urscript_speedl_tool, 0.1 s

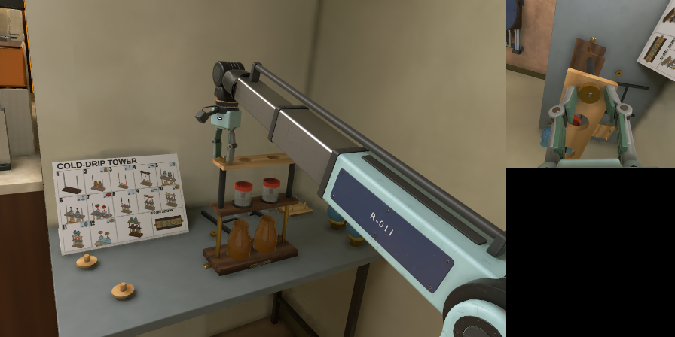R -60 302 1018, 0 100 0, -78 0 63, 39. Camera 1433, 3 32 95, 100 -9 0

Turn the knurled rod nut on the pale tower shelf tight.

speedl(in_tool([0.000, 0.000, 0.000, -0.01, 0.00, -2.02]), a=5)
rq_move(152)
